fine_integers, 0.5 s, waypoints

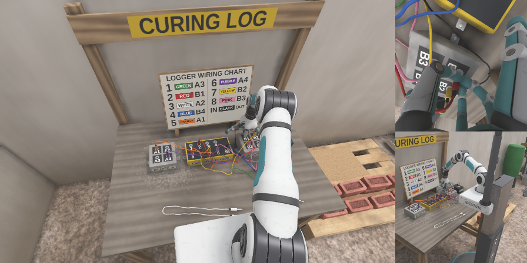R 681 -241 100, 1 -1 -100, 88 -47 1, 2, tips 0 -11 133, 109 -35 133, 4 2 135, -4 11 133, -107 -35 134. Base. Camera 21 173 976, 63 -12 -76, -18 -98 0
68087,-24077,9960,26841,16126,22,225,0,-1123,13287,10872,-3532,13271,408,160,13451,-449,1086,13298,-10687,-3481,13412,0,0,0

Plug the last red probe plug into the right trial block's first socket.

67808,-24342,9238,26866,16131,33,0,0,-1088,13292,11297,-3679,12890,208,259,13451,-40,112,13392,-11276,-3641,12892,0,-3,3
